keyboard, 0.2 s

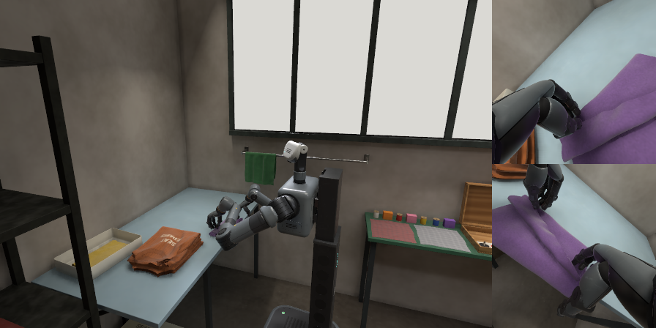R -24 844 1722, 12 99 -9, -93 15 34, 80, tips 16 -2 124, 28 94 124, 6 95 125, -17 95 121. L -200 838 1599, -1 100 0, 82 1 -57, 5, tips 17 -36 123, 24 -56 124, 6 -59 124, -14 -58 121. Base. Camera 1680, 0 26 97, 100 1 0

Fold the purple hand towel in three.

L> f3 x2 thumb 0 2 2 index 0 -2 1
